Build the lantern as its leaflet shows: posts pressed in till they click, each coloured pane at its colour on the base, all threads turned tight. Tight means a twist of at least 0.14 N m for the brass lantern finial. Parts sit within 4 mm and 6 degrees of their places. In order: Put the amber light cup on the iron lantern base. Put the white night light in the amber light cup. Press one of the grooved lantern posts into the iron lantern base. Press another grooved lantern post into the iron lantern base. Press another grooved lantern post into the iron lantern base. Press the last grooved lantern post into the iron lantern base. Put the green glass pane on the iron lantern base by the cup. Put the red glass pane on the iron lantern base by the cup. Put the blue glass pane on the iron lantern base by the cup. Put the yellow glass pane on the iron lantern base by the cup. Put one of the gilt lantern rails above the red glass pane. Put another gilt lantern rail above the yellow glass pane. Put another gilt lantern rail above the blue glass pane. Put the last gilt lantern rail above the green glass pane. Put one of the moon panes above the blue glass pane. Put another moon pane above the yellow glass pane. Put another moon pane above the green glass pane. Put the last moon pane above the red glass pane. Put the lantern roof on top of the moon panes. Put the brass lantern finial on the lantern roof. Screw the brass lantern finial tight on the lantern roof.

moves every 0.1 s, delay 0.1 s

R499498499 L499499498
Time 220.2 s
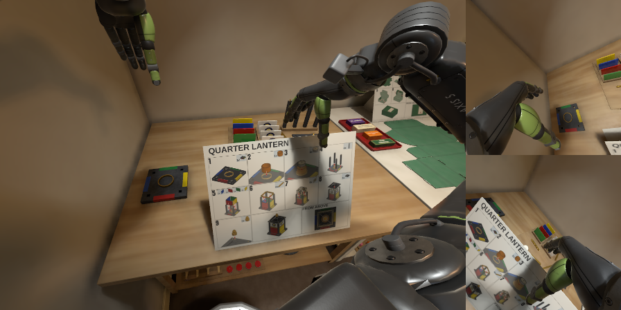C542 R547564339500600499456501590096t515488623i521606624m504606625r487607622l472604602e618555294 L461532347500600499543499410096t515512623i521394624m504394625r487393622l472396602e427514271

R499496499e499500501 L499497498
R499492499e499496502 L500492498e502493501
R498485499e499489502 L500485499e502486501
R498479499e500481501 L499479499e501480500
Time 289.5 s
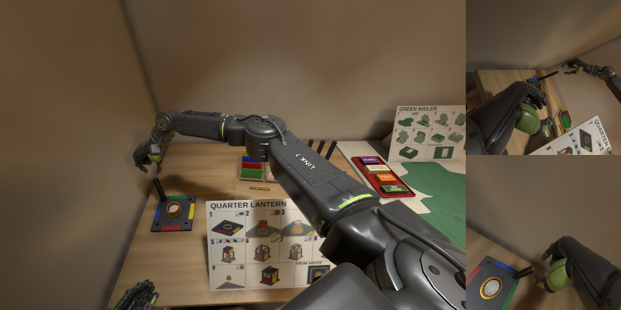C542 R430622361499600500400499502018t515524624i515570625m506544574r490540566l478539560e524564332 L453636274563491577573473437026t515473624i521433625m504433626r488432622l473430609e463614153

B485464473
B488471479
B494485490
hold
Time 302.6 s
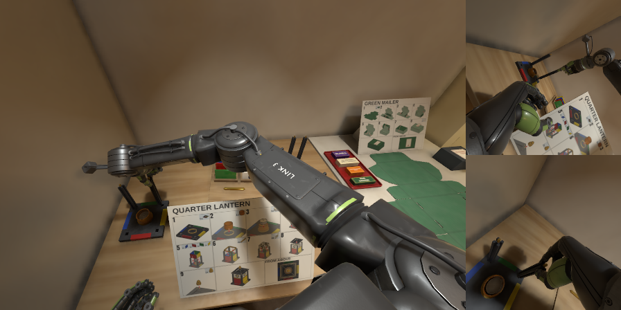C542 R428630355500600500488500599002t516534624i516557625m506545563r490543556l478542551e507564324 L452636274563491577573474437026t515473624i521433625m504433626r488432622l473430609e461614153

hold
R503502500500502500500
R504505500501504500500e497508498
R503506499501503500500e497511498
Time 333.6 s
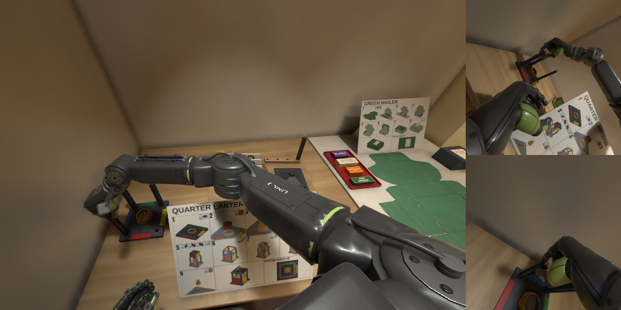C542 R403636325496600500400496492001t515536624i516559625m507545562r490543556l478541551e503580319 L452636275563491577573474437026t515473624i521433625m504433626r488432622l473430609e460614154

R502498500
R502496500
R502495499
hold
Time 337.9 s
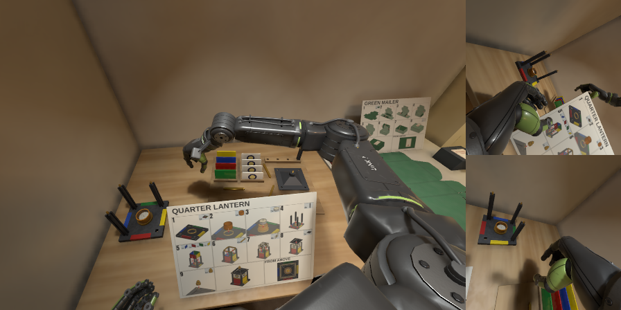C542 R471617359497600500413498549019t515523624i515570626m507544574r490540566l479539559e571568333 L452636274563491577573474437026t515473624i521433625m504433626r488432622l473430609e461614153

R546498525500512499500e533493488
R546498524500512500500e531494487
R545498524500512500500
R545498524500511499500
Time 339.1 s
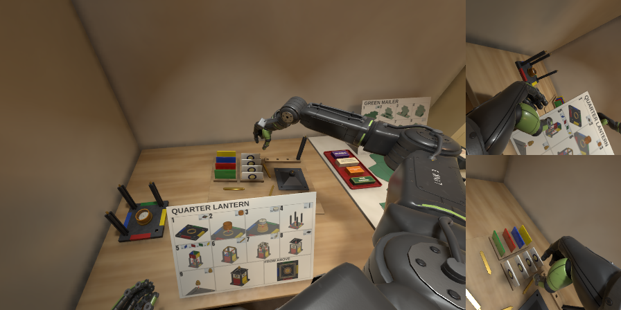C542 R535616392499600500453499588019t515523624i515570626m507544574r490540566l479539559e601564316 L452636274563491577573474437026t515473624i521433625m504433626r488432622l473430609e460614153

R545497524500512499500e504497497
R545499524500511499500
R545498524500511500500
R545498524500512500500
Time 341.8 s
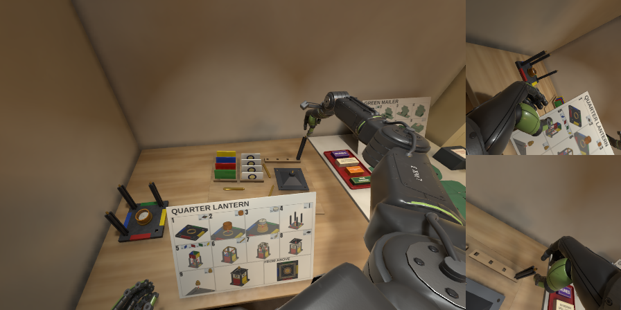C542 R592622422500600500502500600019t515523624i515570626m507544574r490540566l479539559e592567323 L452636274563491577573474437026t515473624i521433625m504433626r488432622l473430609e460614153

R500517499
R500518499e495505503
R499518499
R499514500
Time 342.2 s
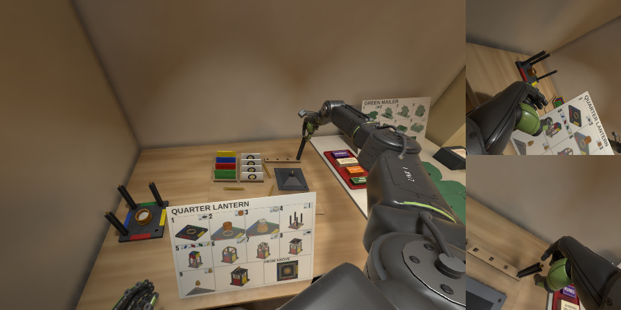C542 R593630422500600500502500600019t515523624i515570626m507544574r490540566l479539559e590570323 L452636274563491577573474437026t515473624i521433625m504433626r488432622l473430609e460614153

R499510499
R499505499
hold
hold
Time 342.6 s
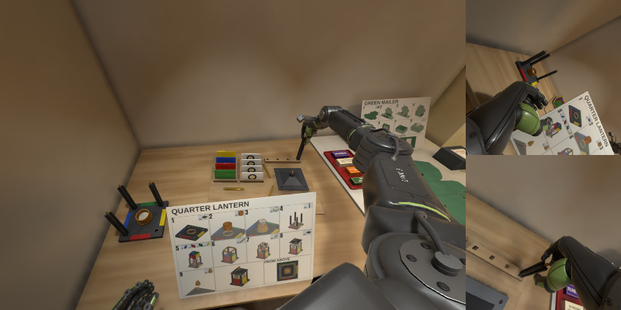C542 R593635422500600500502500600019t515523624i515570626m507544574r490540566l479539559e588572324 L452636274563491577573474437026t515473624i521433625m504433626r488432622l473430609e460614153

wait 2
Rt500504500i500494500
hold
Rt500504500i500494500
Rt500504500i501494500
Ri501494500
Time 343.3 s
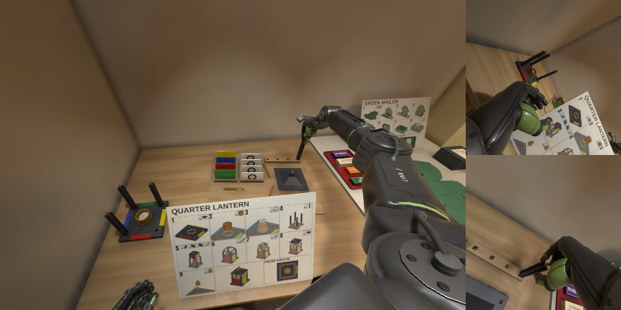C542 R593635422500600500502500600012t515527624i515565626m507544574r490540566l479539559e588572324 L452636274563491577573474437026t515473624i521433625m504433626r488432622l473430609e460614153

Rt500503500i501494500
Rt500504500i500494500
Ri500494500
Rt500505499i501493498
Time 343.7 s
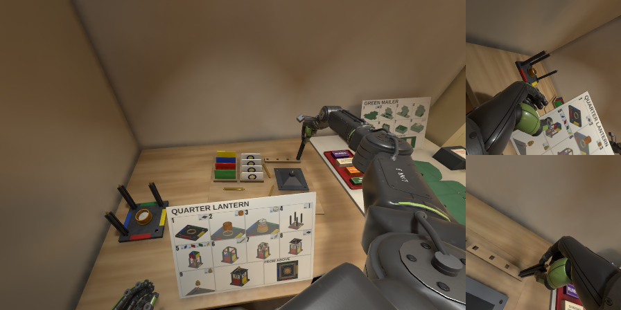C542 R593635422500600500502500600006t515530624i516559626m507544574r490540566l479539559e588572324 L452636274563491577573474437026t515473624i521433625m504433626r488432622l473430609e460614153

Rt502518493i504480491m500500498r500500498l500500498
Rt503531487i506470484m500500497r500500497
Rt504534484i506469481m500500497l501500497
R499494499t504531487i504471484m500500497r500500497
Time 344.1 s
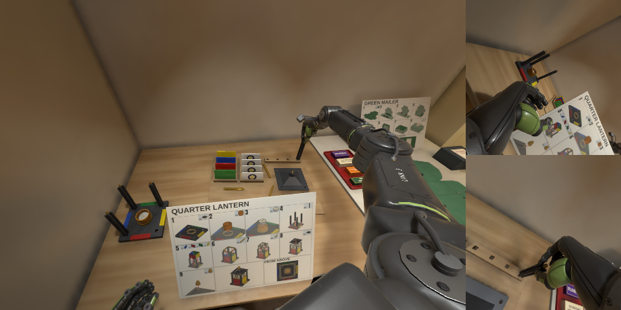C542 R593635422500600500502500600003t515531624i519556625m507544572r491540564l478539558e588572324 L452636274563491577573474437026t515473624i521433625m504433626r488432622l473430609e460614153

R499485499t504523491i503479490m500500497r500500497l501501498
R499475498500499500500t504516496i503486495m500500497l501500498
R497466497t504516495m500500497r499500497l500500498
R490460493t504519494i502481492m500500497l500500498
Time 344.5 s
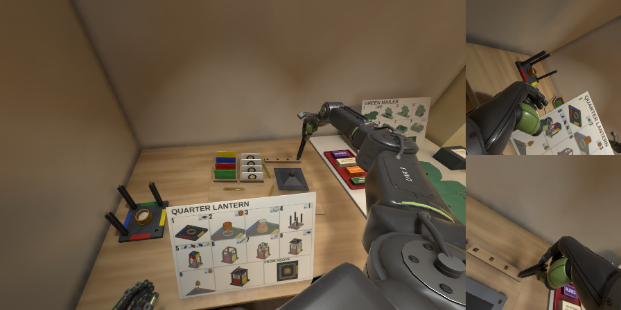C542 R593629422500600500501500600003t514532624i517556625m507544569r491540561l479540555e590570323 L452636274563491577573474437026t515473624i521433625m504433626r488432622l473430609e460614153

R478460486t504522492i502477490m500500497r500501497l500500498
R468468479t504525490i503474487m500500497l500501498
R460481475500499500500t505529488i505471485m500500497r500501498l500501498
R455493473t505532486i505469483m500501498r499501499e513493490
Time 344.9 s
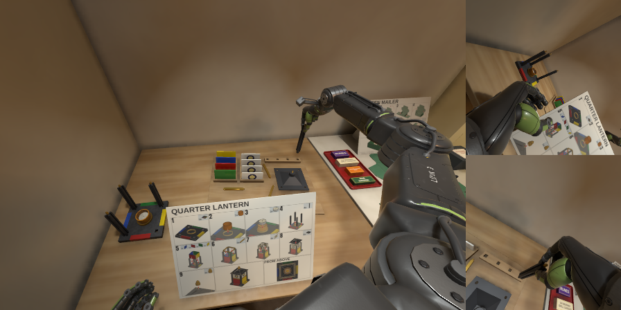C542 R584614417501600500501500600003t515532624i517556626m507544565r490541558l479540553e598563318 L452636274563491577573474437026t515473624i521433625m504433626r488432622l473430609e460614153

R453499472499498500500t506533485i506468482r499501499l500501499
R453501472i506468482l500501499
R453502472r500502499
R453502472500499501500
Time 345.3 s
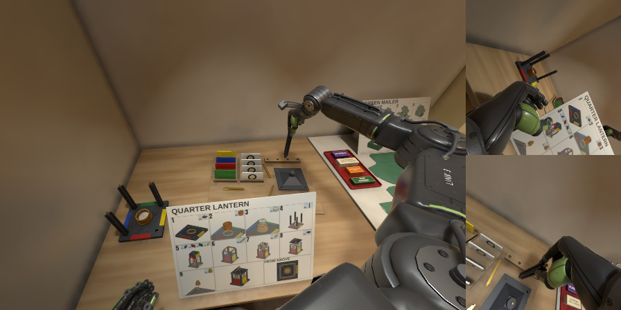C542 R564613406501600500499500600003t515533624i516556625m507545563r490542556l478542551e603561315 L452636274563491577573474437026t515473624i521433625m504433626r488432622l473430609e460614153

R453501473500498501500
R453501472
R453501472499499500500
R453502472e485501512
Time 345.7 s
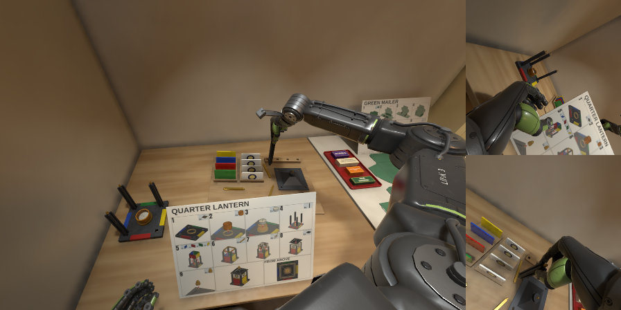C542 R544614394500600501497499600003t515533624i516556625m507545563r490543556l478542551e601563316 L452636274563491577573474437026t515473624i521433625m504433626r488432622l473430609e460614153

R454502473500499500500e483500513
R453501472500498500500e480501514
R454501472e477503515
R453501472499499500500e473504516
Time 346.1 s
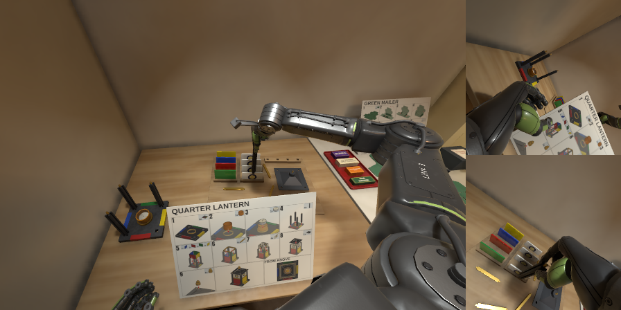C542 R524615382500600500496500600003t515533624i516556625m507545563r490543556l478542551e594563322 L452636274563491577573474437026t515473624i521433625m504433626r488432622l473430609e460614153

R454501472499499500500e470503516
R453501472500498500500
R454501472
R454501471
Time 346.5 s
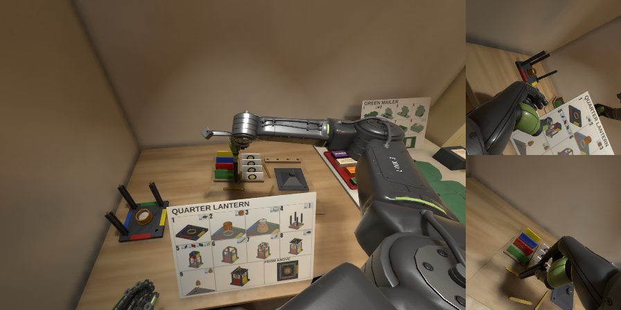C542 R504616371500600500494500600003t515533624i516556625m507545563r490543556l478542551e581565329 L452636274563491577573474437026t515473624i521433625m504433626r488432622l473430609e460614153

R454501472500499500500
R453501472e455503509
R454501472500499500500e454500507
R454501472500498500500
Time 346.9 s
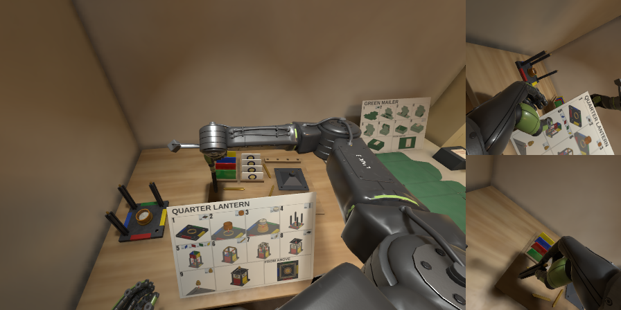C542 R483617359500600500493500600003t515533624i516556625m507545563r490543556l478542551e562568335 L452636274563491577573474437026t515473624i521433625m504433626r488432622l473430609e461614153

R455502472
R454500472500499500500
R455502472500499500500e452501494
R455502472500499500500
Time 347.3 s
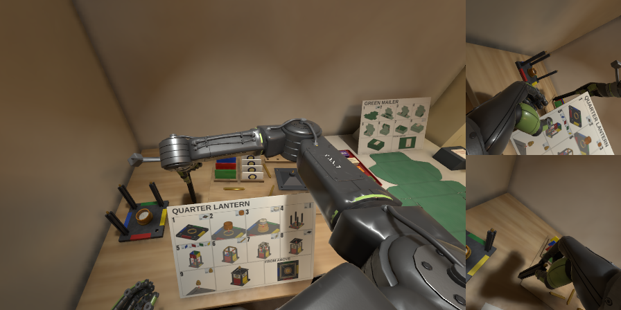C542 R466617349501600500491500600003t515533624i516556625m507545563r490543556l478542551e541569335 L452636274563491577573474437026t515473624i521433625m504433626r488432622l473430609e461614153

R455501472500499500500
R456502472
R456503472500499501500
R463509476500498501500e463503481
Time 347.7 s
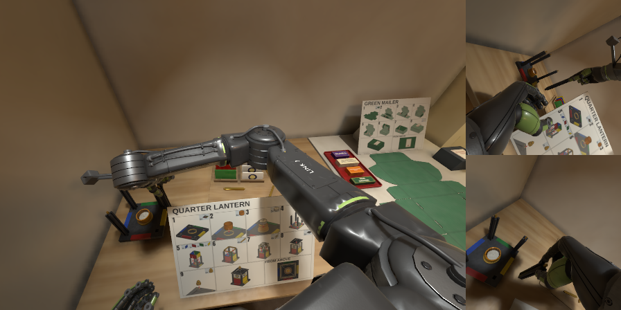C542 R443619335501600500489500599003t515533624i516556625m507545563r490543556l478542551e520570330 L452636274563491577573474437026t515473624i521433625m504433626r488432622l473430609e461614153

R474518483
R486522491
R495519496
R500512499
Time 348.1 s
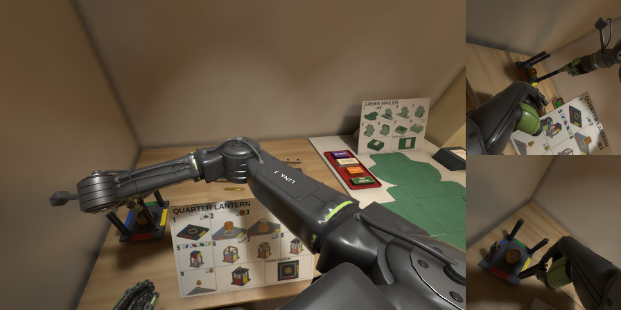C542 R431625328501600500488500599003t515533624i516556625m507545563r490543556l478542551e508574323 L452636274563491577573474437026t515473624i521433625m504433626r488432622l473430609e462614154

hold
hold
hold
hold
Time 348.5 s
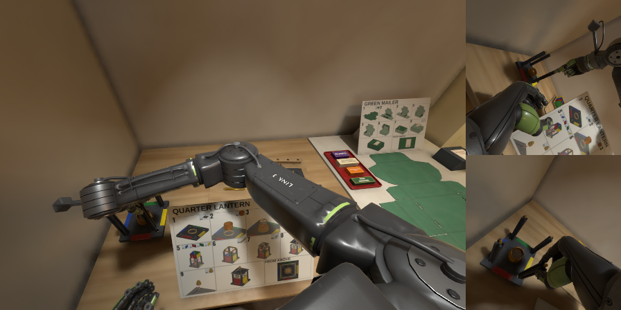C542 R430630328501600500488500599003t515533624i516556625m507545563r490543556l478542551e507576322 L452636274563491577573474437026t515473624i521433625m504433626r488432622l473430609e461614153

hold
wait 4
R503499500
hold
R503500500
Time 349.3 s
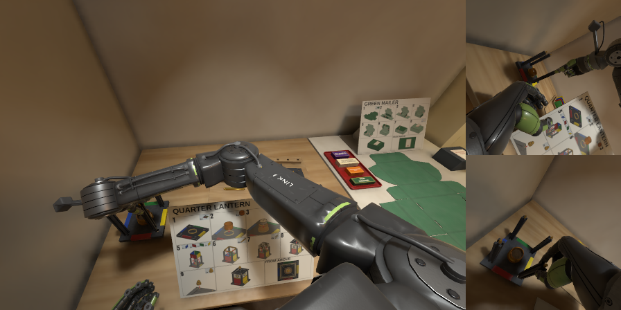C542 R430630328501600500488500599003t515533624i516556625m507545563r490543556l478542551e508576323 L452636274563491577573474437026t515473624i521433625m504433626r488432622l473430609e461614153

R502499500
hold
hold
R501500500500501500500
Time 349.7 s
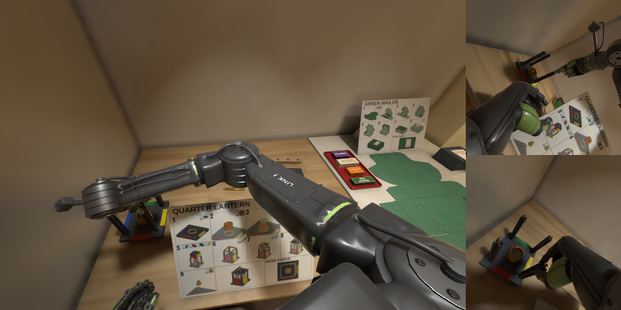C542 R430630328501600500488500599003t515533624i516556625m507545563r490543556l478542551e508576323 L452636274563491577573474437026t515473624i521433625m504433626r488432622l473430609e461614153

R502501500500503501500
R503503500501504501500
R504503501501504501500t507533484
R503502501501503501500
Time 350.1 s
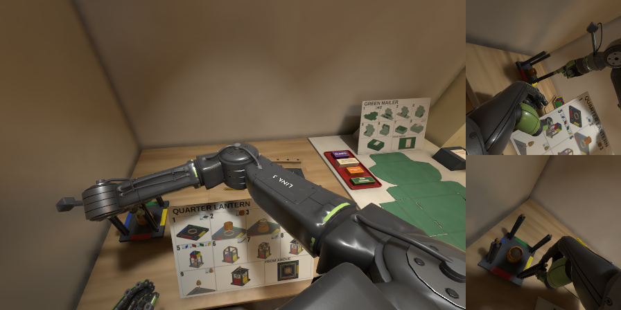C542 R431631328500600501492499600003t515533624i516556625m507545563r490543556l478542551e508577323 L452636274563491577573474437026t515473624i521433625m504433626r488432622l473430609e461614153

R503502501500503501500
R502501500500502501500
hold
Rt503532485
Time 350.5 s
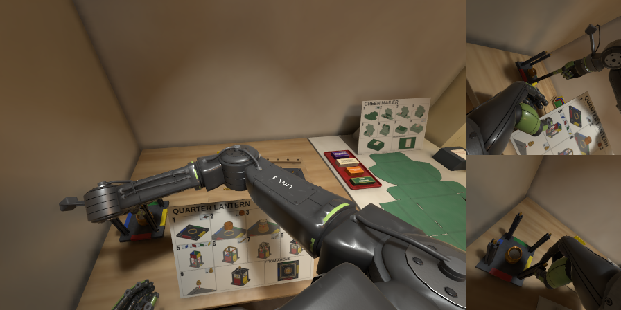C542 R431632328498600501496499600002t518533624i516556625m507545563r490543556l478542551e508578322 L452636274563491577573474437026t515473624i521433625m504433626r488432622l473430609e461614153

hold
hold
R501499500500498500500
R501499500501496500500
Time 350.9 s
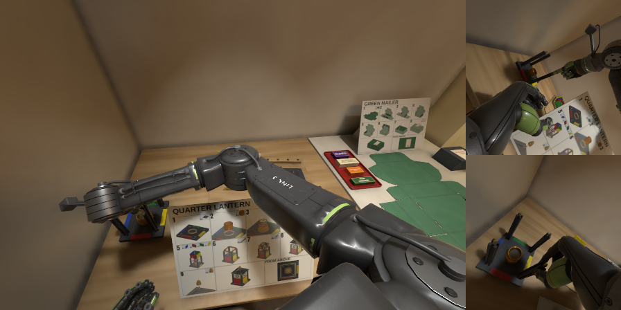C542 R431632328498600501496499600002t518533624i516556625m507545563r490543556l478542551e508578322 L452636274563491577573474437026t515473624i521433625m504433626r488432622l473430609e461614153

R502498500501495500500
R502498499501495500500
R501498499501495500500
R501498499501495500500t502532485
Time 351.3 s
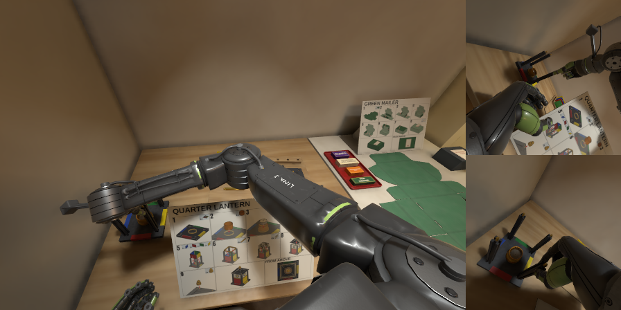C542 R431632328499600502488497599002t518533624i516556625m507545563r490543556l478542551e509578323 L452636274563491577573474437026t515473624i521433625m504433626r488432622l473430609e461614153

R501498500501496500500
R501499500500497500500
R501499500500498500500
hold
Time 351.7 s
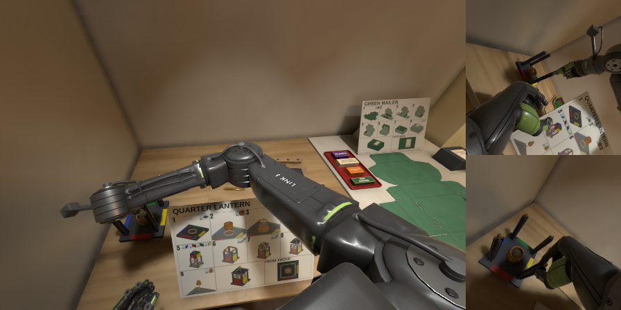C542 R431632328499600503482497598002t517533624i516556625m507545563r490543556l478542551e510577324 L452636274563491577573474437026t515473624i521433625m504433626r488432622l473430609e461614153

hold
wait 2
R501499499500501500500
R500500499500503500500t502532485
R500502499
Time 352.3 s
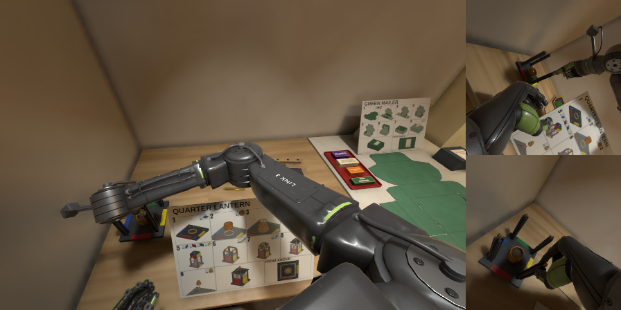C542 R431632328499600503482497598002t517533624i516556625m507545563r490543556l478542551e510577324 L452636274563491577573474437026t515473624i521433625m504433626r488432622l473430609e461614153

R501503500e499499500
R501504500
R501503500
R502502500
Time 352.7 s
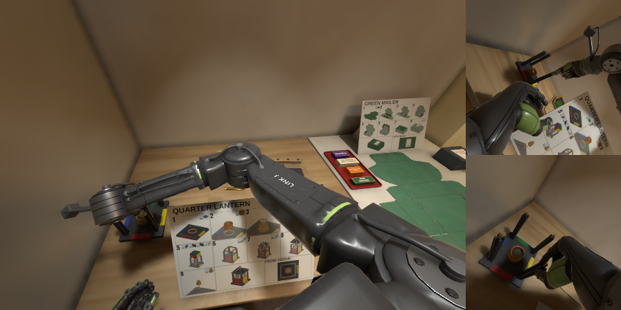C542 R431634328499600503484497599002t516533624i516556625m507545563r490543556l478542551e509577323 L452636274563491577573474437026t515473624i521433625m504433626r488432622l473430609e461614153

hold
hold
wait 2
R501502499500503500500
R501506499500506500500
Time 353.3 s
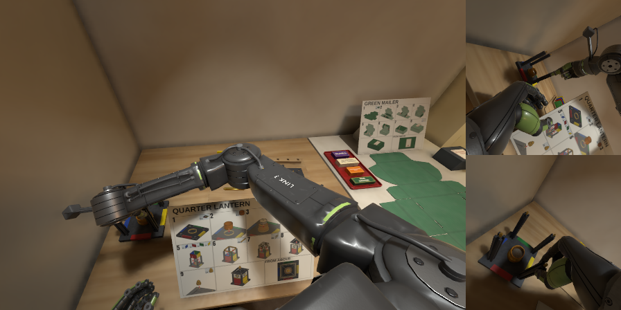C542 R431634328499600503484497599002t516533624i516556625m507545563r490543556l478542551e510578323 L452636274563491577573474437026t515473624i521433625m504433626r488432622l473430609e461614153

R501509499500505500500
R501510500e499510496
R502512500e501513496
R503513500t502531485i507467481e502514496
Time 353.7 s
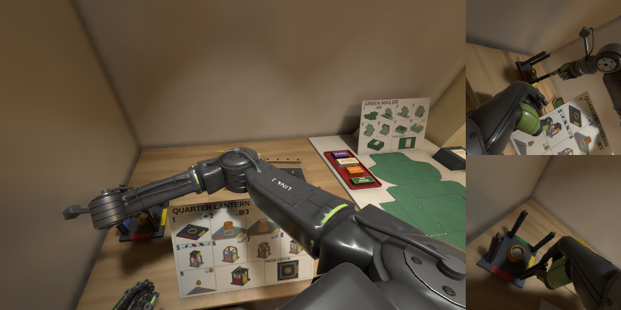C542 R431636328499600504491496599002t516533624i516556625m507545563r490543556l478542551e508580322 L452636275563491577573474437026t515473624i521433625m504433626r488432622l473430609e461614154

R502513500t504531485
hold
R502509500
R502506500
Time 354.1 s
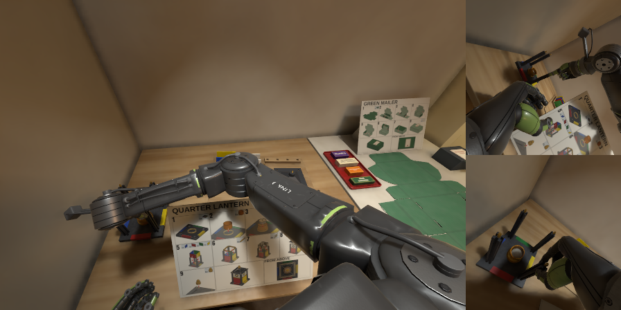C542 R430637329498600504491495599002t515533623i516556625m507545563r490543556l478542551e508583322 L452636275563491577573474437026t515473624i521433625m504433626r488432622l473430609e461614154

R501502500
R502498500
R502496500
R501495500
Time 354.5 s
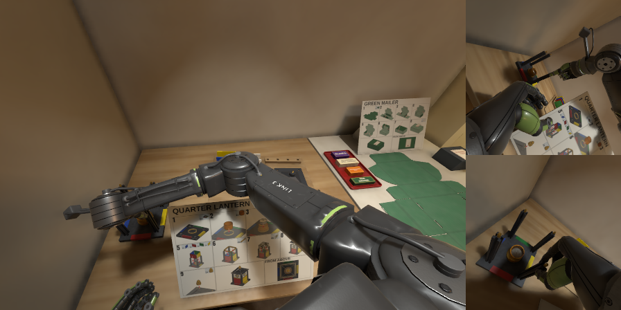C542 R431636328499600504491496599002t516533623i516556625m507545563r490543556l478542551e509582321 L452636274563491577573474437026t515473624i521433625m504433626r488432622l473430609e461614153

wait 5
R502498499
hold
hold
hold
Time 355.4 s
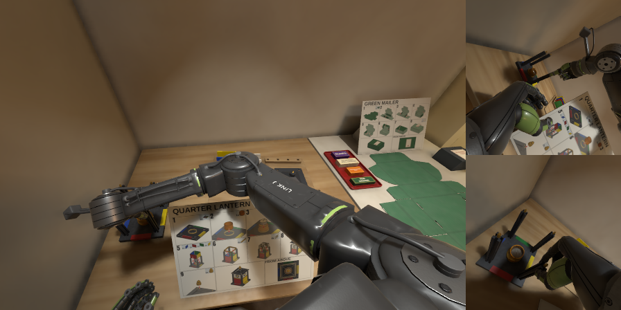C542 R431636328499600503491496599003t516533623i516556625m507545563r490543556l478542551e509582321 L452636274563491577573474437026t515473624i521433625m504433626r488432622l473430609e461614153

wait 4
R501499499t502523492i505476489
Rt500507498i501493497
Rt500499500i500501500
Rt500497500i499503500
R502499500t500495500i499506500m500500501
Rt500489500i499513499m500501503r500499502l500499501
Rt500493500i500513499m500498507r500498506l501498505
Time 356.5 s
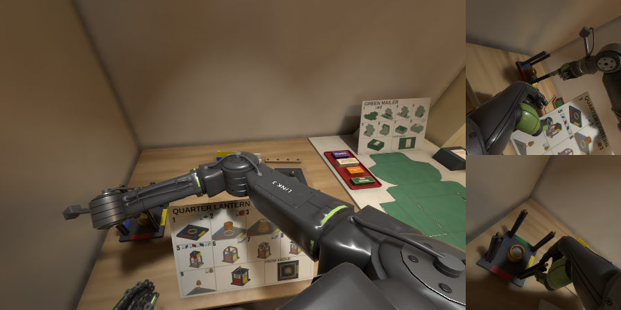C542 R431636328499600503490497599008t515530624i516560626m507545563r490543556l478542551e509582321 L452636274563491577573474437026t515473624i521433625m504433626r488432622l473430609e461614153

Rt500497501i500507500m500499504r500498504l500498504
R501497500m499499507r500498507l501498506
R501489500m499500505r500499505
R501479500i500499500l501500504
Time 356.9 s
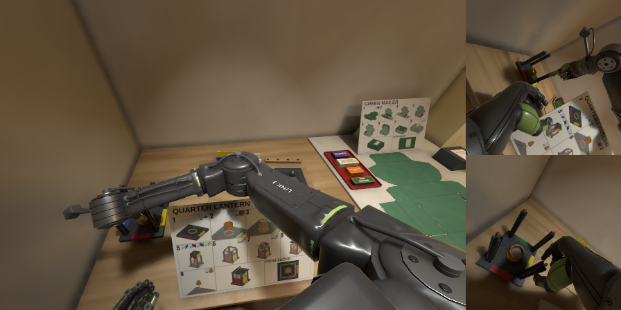C542 R431636328499600503490497599019t515523624i515571625m507544569r490541561l478540556e509582321 L452636274563491577573474437026t515473624i521433625m504433626r488432622l473430609e461614153

R501471500m500500502r500500502l500500502
R504469499
R513476501m500500501
R521486502e515493511
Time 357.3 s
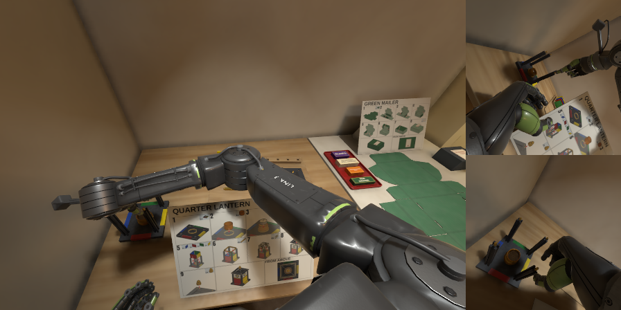C542 R432625328499600503490496599018t515524625i515571625m506543573r490540566l479539559e509577323 L452636274563491577573474437026t515473624i521433625m504433626r488432622l473430609e461614153

R521494502
R516498502
hold
R503499500
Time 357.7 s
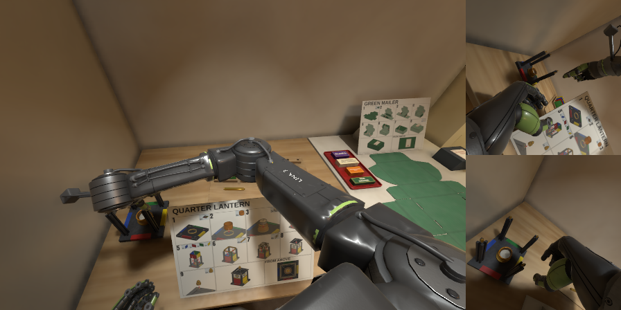C542 R439621329499600503490496599018t515524625i515571625m506543574r490540566l478539559e515576327 L452636274563491577573474437026t515473624i521433625m504433626r488432622l473430609e461614153

hold
hold
B500500501
B500499510
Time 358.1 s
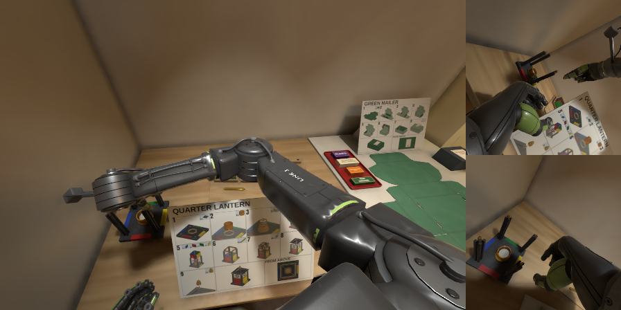C542 R440621329499600503490497599018t515524625i515571625m506543574r490540566l478539559e516576327 L452636274563491577573474437026t515473624i521433625m504433626r488432622l473430609e461614153

B499498525
B498497541
R501499499 B498497553
B497496562
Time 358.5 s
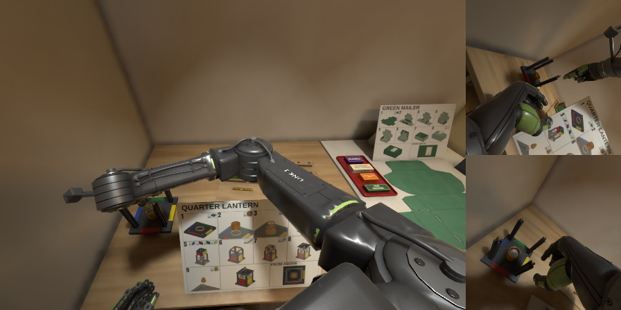C542 R440622329499600503490497599018t515524625i515571625m506543574r490540566l478539559e518576327 L452636274563491577573474437026t515473624i521433625m504433626r488432622l473430609e459614154

B497496567
B497495569
B498495566
B498496557
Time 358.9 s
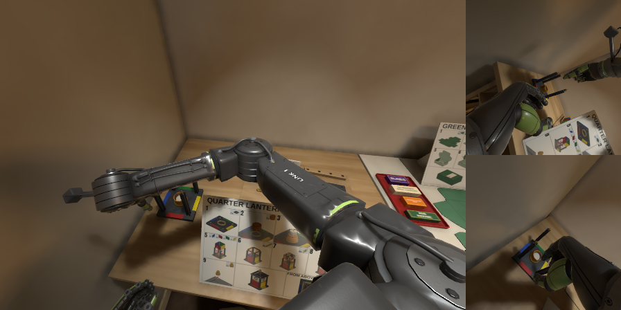C542 R440622329500600503490497599018t515524625i515571625m506543574r490540566l478539559e518576327 L452636274563491577573474437026t515473624i521433625m504433626r488432622l473430609e459614155

B498497546
B499498532
B499499516
hold
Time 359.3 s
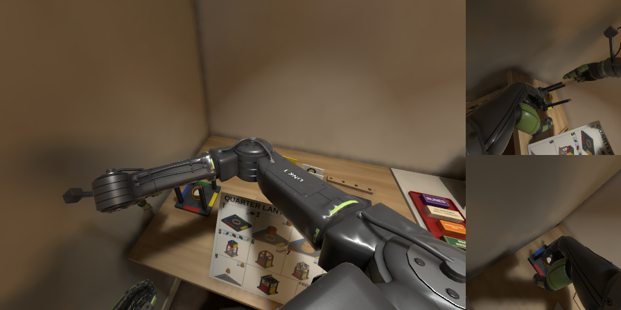C542 R440621329500600503491497599018t515524625i515571625m506543574r490540566l478539559e516576327 L452636274563491577573474437026t515473624i521433625m504433626r488432622l473430609e460614154

hold
hold
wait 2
Rt499495501i500506502m500501507
Rt499483502i501517502m499505525
